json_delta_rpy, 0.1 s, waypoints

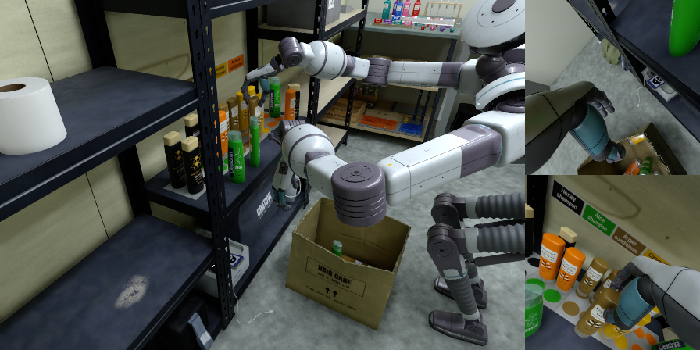R 1003 22 809, 12 2 -99, 99 8 12, 33, tips 22 32 153, 31 85 154, 6 85 153. L 724 269 576, -17 -37 -91, -3 -92 38, 74, tips 21 -11 153, 30 -105 155, 6 -106 154. Base. Camera 350 1212 1339, 38 -74 -55, -89 -46 0

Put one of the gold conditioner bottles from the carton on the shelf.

{"right": {"position": {"x": 27.1, "y": 0.6, "z": -8.1}, "rotation": {"roll": -0.7, "pitch": -1.6, "yaw": -4.4}, "grip": 0.15, "thumb": {"thumb_x": 3.5, "thumb_y": 26.1, "thumb_z": -8.0}, "index": {"index_x": -0.8, "index_y": -18.0, "index_z": -5.0}, "middle": {"middle_x": -0.2, "middle_y": -6.8, "middle_z": -2.1}}, "left": {"position": {"x": 15.1, "y": 31.1, "z": 20.3}, "rotation": {"roll": 6.1, "pitch": -4.5, "yaw": -14.1}, "thumb": {"thumb_x": 0.0, "thumb_y": -0.1, "thumb_z": 0.0}, "index": {"index_x": 0.2, "index_y": -0.5, "index_z": -0.1}, "middle": {"middle_x": 0.0, "middle_y": 0.2, "middle_z": 0.0}}, "base": {"forward": 0.0, "left": 0.1, "turn_left": 0.0}}
